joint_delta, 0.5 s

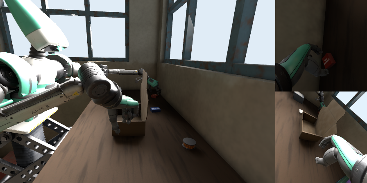R joints 39 72 -9 107 108 -74 -38, 495 -292 135, 7 15 -99, 50 85 17, 40, tips 15 19 124, 23 74 125, 6 75 125, -10 40 66, -21 39 60. L joints 95 41 -77 35 -81 47 111, 765 445 47, 33 34 -88, -72 70 0, 68, tips 15 -5 125, 24 -88 126, 6 -88 125, -10 -40 66, -21 -39 59. Torso joints 161. Base. Camera 509 -704 360, 8 96 -25, 100 -8 2

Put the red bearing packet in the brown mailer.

R500500500500500500500501t500500500i500500500m499500499r500500500l500500500 L476487508478511482477501t500500500i500499500m500499500r500500500l500500499 B500500500
